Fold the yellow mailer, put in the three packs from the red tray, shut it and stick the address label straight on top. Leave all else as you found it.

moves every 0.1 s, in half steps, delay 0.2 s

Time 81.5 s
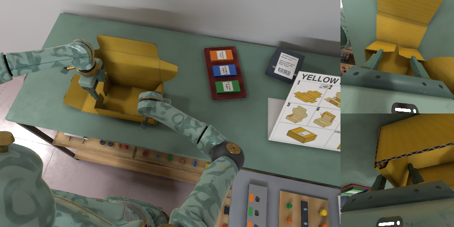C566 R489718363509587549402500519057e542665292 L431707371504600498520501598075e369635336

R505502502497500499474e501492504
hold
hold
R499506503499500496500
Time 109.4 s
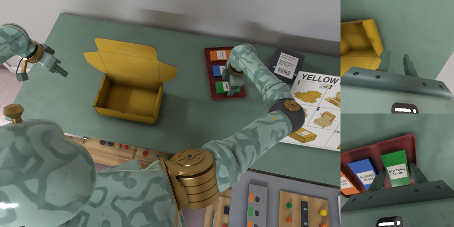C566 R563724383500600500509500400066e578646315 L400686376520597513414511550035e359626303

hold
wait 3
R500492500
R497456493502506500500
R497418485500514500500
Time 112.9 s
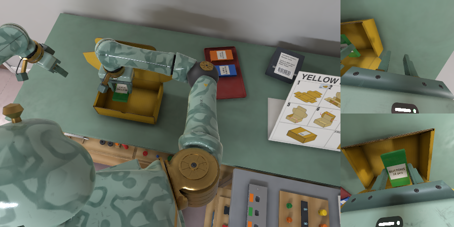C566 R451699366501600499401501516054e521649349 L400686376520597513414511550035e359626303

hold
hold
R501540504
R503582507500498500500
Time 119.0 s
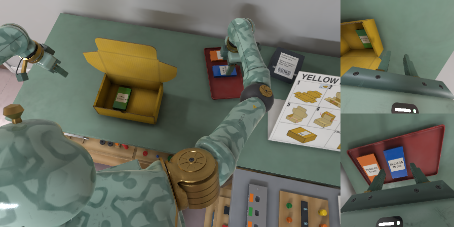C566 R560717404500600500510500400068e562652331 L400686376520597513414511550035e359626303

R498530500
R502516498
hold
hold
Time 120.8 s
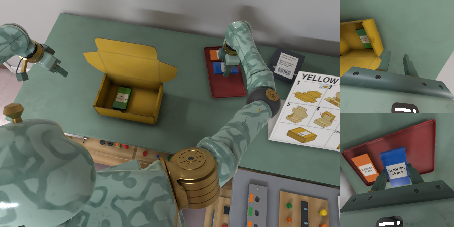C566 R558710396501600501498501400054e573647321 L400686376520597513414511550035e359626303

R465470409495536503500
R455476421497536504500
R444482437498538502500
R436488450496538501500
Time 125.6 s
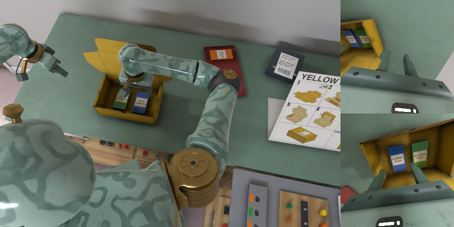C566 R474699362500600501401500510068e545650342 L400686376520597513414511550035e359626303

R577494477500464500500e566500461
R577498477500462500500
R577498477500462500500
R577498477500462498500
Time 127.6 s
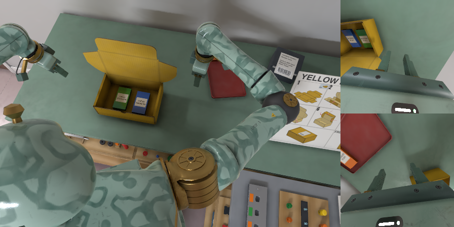C566 R529694378500600500470500405068e575644321 L400686376520597513414511550035e359626303

R498500498500500500500
R500500500
hold
hold
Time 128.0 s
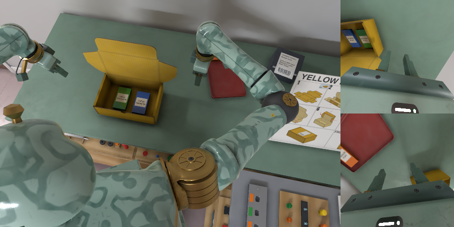C566 R529694378500600500470500404068e575644321 L400686376520597513414511550035e359626303

R500496498 L500498498
Re502506500 L500496498e496502501
Re502512502 Le493506503
R498498500e501514504 Le491510503
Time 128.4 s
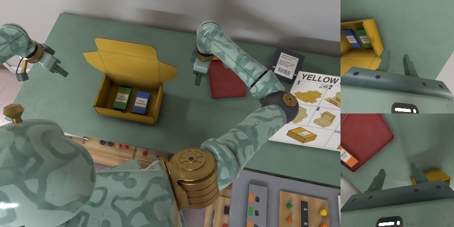C566 R529693378500600500470500405068e575644321 L400686376520597514414510550035e359627303

Re503514505 Le491510503
Re503520505 Le491512505
Re503522505 Le489514504
Re503522507 Le489516504
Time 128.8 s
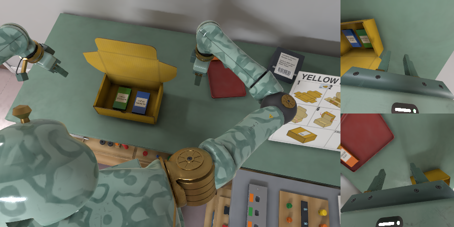C566 R529693378500600500470500404068e575648322 L400686376520597514414510550035e357629304

R500496498e503524507 Le489516506
R500496498e503526509 Le489518506
Re500530510 Le489520506
Re500528510 Le491518506
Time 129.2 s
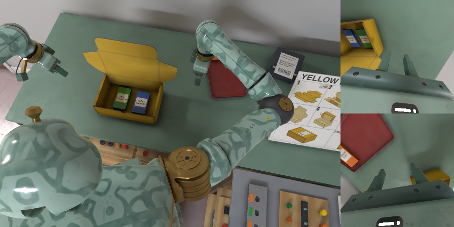C566 R529693378500600500470500405068e576652323 L400686376520597514414511550035e355632304

R498500498e500526510 Le491518506
Re500524510 Le493516507
Re498522510 L500500498e493514505
Re499520508 Le495514505
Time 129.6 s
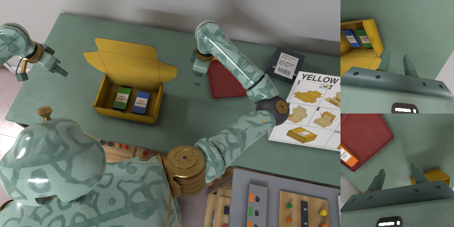C566 R529693378500600500470500405068e576659326 L400686376520597514414511550035e352637306

R500500498e499516506 Le497512506
Re499512506 L500502500e497508504
R500502500 L500502500e499506504
hold
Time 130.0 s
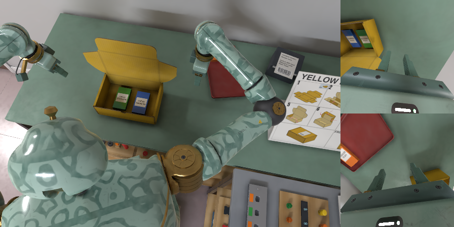C566 R529693378500600501470501405068e576663327 L400686376520597514414511550035e351639307

hold
R500500498
hold
hold
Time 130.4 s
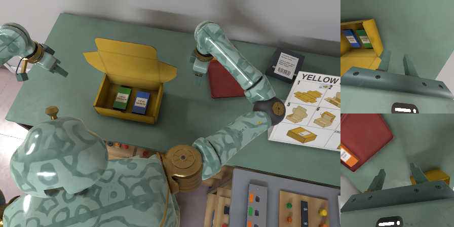C566 R529694378500600500470501405068e576663327 L400686376520597514414511550035e351640307

R524504535500490500500
R549508570500482502500
R556512583500480502500
R556510583502478500500
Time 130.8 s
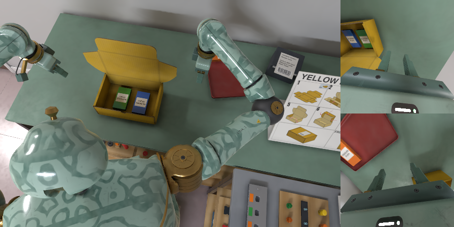C566 R534694385500600499477499403068e574664330 L400686376520597514414511550035e351640307

R558508585502478498500
R558510585502480498500e457506545
R558510587504480499500e449500550
R556510583504480499500
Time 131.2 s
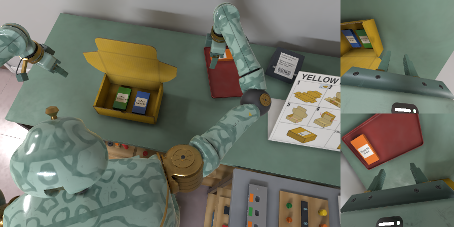C566 R546697404499600498493498400068e566667339 L400686376520597514414511550035e351640307

R545512567504482499500
R537516555504486499500
R534518551505488497500
R524532535503492496500
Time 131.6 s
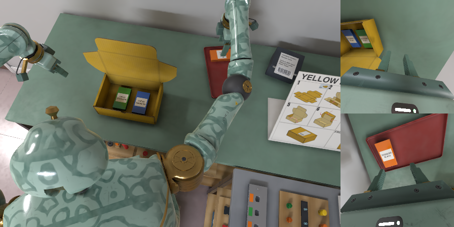C566 R557699420498600499506499400068e551665351 L400686376520597514414511550035e351640307

R515544521503494496500
R508532512
R505512505
hold
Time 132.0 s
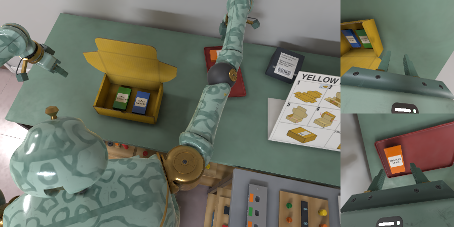C566 R560706425499600499511499401068e541660356 L400686376520597513414511550035e351640307

hold
R498528502
R498558502500502500500
R500562502
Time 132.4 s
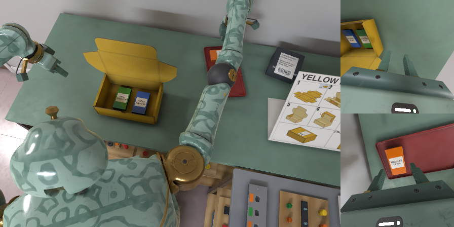C566 R560707425500600500511500401068e542661356 L400686376520597513414511550035e351640307

R500548500
R498536498
R500528498
R502516500
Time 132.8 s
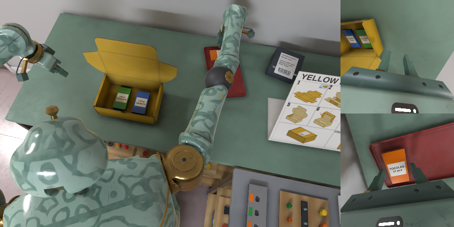C566 R559721425499600499510499401068e541667356 L400686376520597513414511550035e351640307

hold
hold
R500498498500500498500
hold
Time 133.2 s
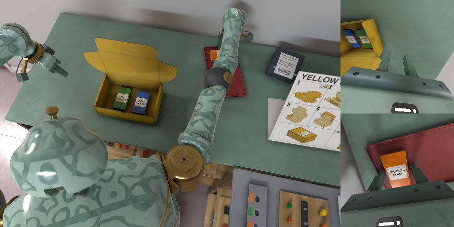C566 R560723425499600499510499401068e540667356 L400686376520597513414511550035e351640307

hold
R500498498500500500473
hold
R500498500
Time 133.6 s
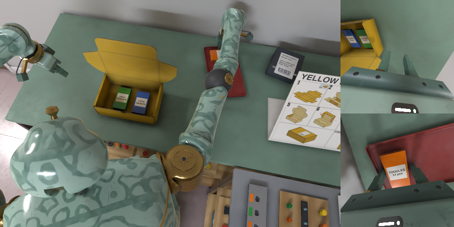C566 R560723425500600499510499401068e541668355 L400686376520597513414511550035e351640307

hold
hold
hold
R500490498
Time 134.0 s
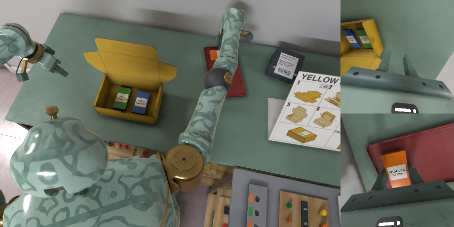C566 R560723425500600499510499401053e540668356 L400686376520597513414511550035e351640307

R500454498
R496418497500502502500
R488408486500504502500
R481418470500506502500
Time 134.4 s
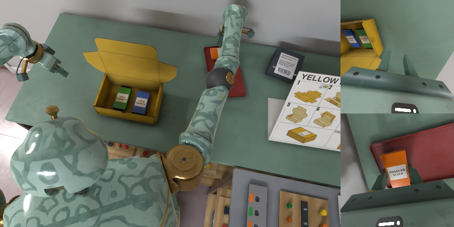C566 R560713425500600500509500400053e542665355 L400686376520597513414511550035e351640307

R474442451498512500500e566532459
R462464436498514502500e578518447
R452478425498516502500e579500441
R446480415495520503500
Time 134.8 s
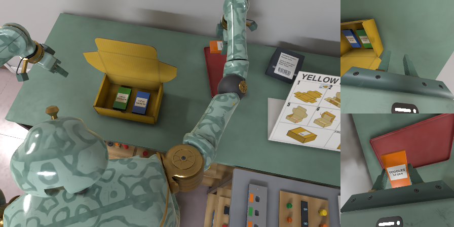C566 R554701416501600501502501400053e556670347 L400686376520597513414511550035e351640307

R445482411495520503500
R445484411495520503500
R443484411495520503500
R444484413495518503500
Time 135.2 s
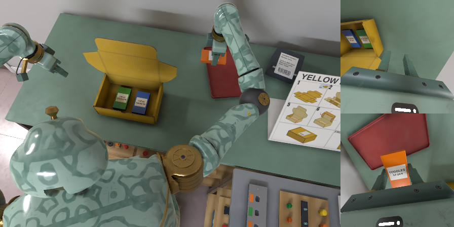C566 R544697400501600502489502401053e567667337 L400686376520597513414511550035e351640307

R450486418496518501500
R456488427496516501500
R466490449496512501500
R484496475498506502500
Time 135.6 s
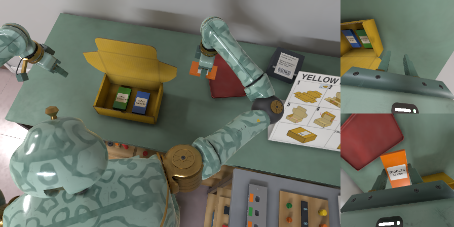C566 R531694381500600501474501403053e576662327 L400686376520597513414511550035e351640307

hold
hold
hold
R498498500 L498498498
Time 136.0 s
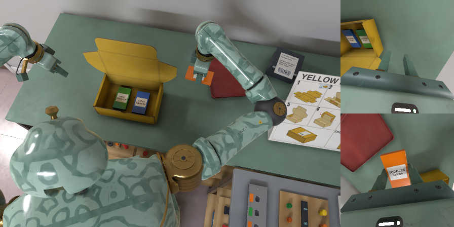C566 R530694378500600500471500404053e576662327 L400686376520597513414511550035e351640307

R498498502 L496498497 B500501499
R495498503 L494498497500498500500 B500501497
R491498505500498500500 L492498497 B500502495
R490498508500496500500 L493500495500498500500 B499502493
R488498510500496500500 L489500494500496500500 B499503491
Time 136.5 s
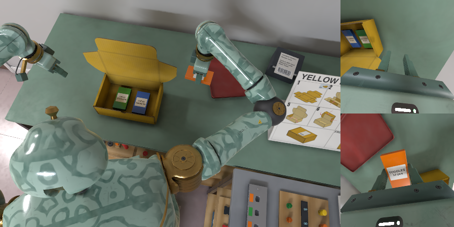C566 R529694378500600500471500404053e575662327 L400686376520597514414511550035e350640307

R486500510500496500500 L487498494500496500500 B499504490
R484500514500496500500 L483498493500496500500 B499504488
R481498517500494500500 L481500491500494500500 B499504487
R481498518502494500500 L481500489500494500500 B499505486
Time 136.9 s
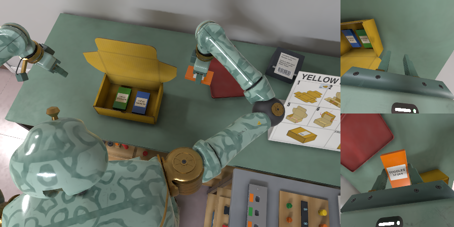C566 R529694378500600499471499404053e574663326 L400686376520597513414511550035e349640308

R477500519502494500500 L479500489500494500500 B499506484
R476498519500494500500 L477498489500494500500 B499506483
R476498522500492500500 L475498489500492502500 B499506482
R472500524500492500500 L473498488500492502500 B499507480
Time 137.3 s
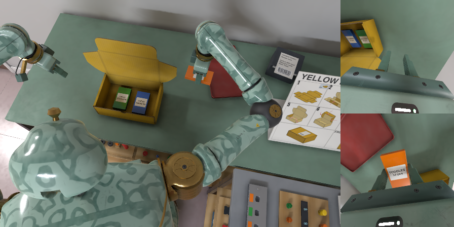C566 R529694378500600500471500404053e572664325 L400686376520597514414511550035e347640309

R470500526502492500500 L473498488500492500500 B498508479
R470498526502492500500 L471498488500492500500 B498508479
R471498527500490500500 L471498487500490500500 B499508478
R467500527500490502500 L470500485500490500500 B499508477
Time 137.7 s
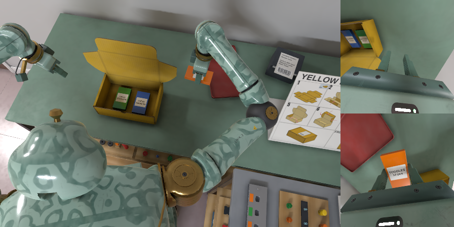C566 R529694378500600500471500404053e569665323 L399686376520597514414510550035e344639311

R468500528502492500500 L470500486498492500500 B498508477
R468498528502490500500 L468498484500492500500 B498508477
R467498529502490500500 L468498485500490500500 B498508476
R465500530500490500500 L467500487500490500500 B498509476
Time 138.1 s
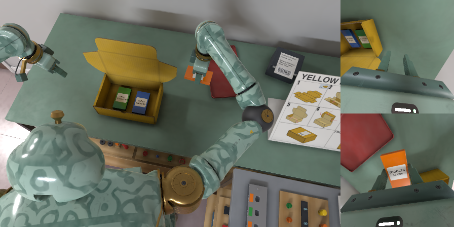C566 R529694378500600499471499404053e567665322 L399686376520597513414511550035e342639313

R466500528500490500500 L469500486500490500500 B499509476
R466498529502492500500 L467498485500490500500 B499508476
R469500529502492500500e465510532 L471498487498492500500 B498508477
R469500528500490502500 L470498485498490500500 B498509476
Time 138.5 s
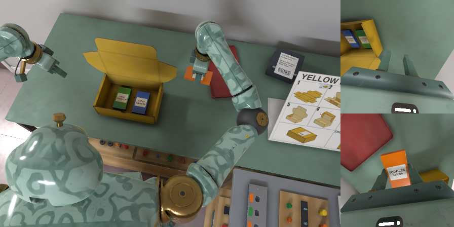C566 R528694378500600499472499404053e561666319 L399686376520597514414511550035e338640316

R465498527500490500500 L468498486500490500500 B498508477
R466498528502490500500 L470498487500492500500 B499508478
R470500526502492500500 L473498486500492500500 B499508478
R472500526500492500500 L471500489500492500500 B498507479
